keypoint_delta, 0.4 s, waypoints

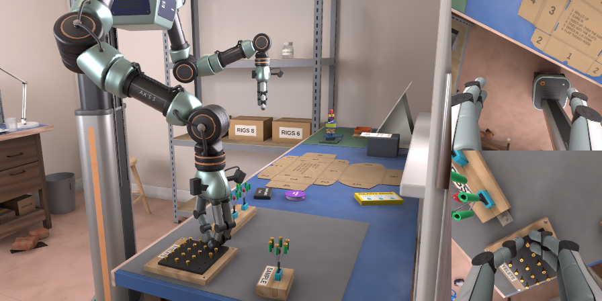R -36 355 770, 0 100 0, 62 0 -78, 8, tips 0 -13 145, 12 12 146, -12 12 147. L 141 180 1608, 0 100 0, -6 0 -100, 126, tips 0 75 145, 12 -74 147, -12 -74 147. Base. Camera 389, -1 22 98, 100 3 0

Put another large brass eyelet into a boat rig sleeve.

R500501500505500493494500506t500507500i500493500m500493500 L500500500 B500500500
